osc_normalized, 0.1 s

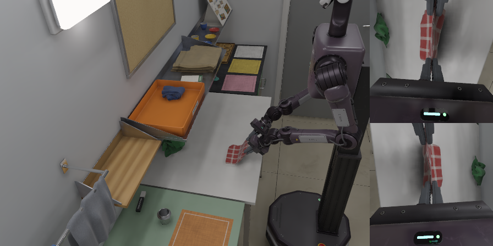R 409 -7 81, 60 40 -69, 75 0 66, 4. L 407 97 79, 65 -14 -74, -75 0 -66, 3. Base. Camera 258 1483 1324, 27 -76 -59, -96 -28 -8

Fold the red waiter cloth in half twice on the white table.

[-0.037, -0.003, -0.043, 0.001, -0.020, -0.001, 0.98, -0.034, 0.000, -0.033, -0.011, -0.016, 0.000, 1.00, 0.000, 0.000, 0.000]
